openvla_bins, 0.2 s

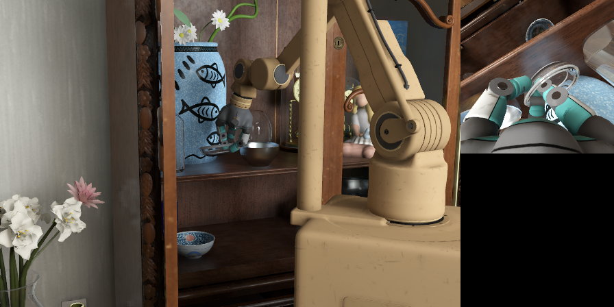R -7 -28 1687, -28 90 32, -79 -41 46, 4, tips 0 -20 118, 8 5 119, -7 4 119. Camera 1162, 0 -98 -17

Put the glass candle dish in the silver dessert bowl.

151 104 126 120 150 120 0 128 131 125 124 126 123 132 126 123
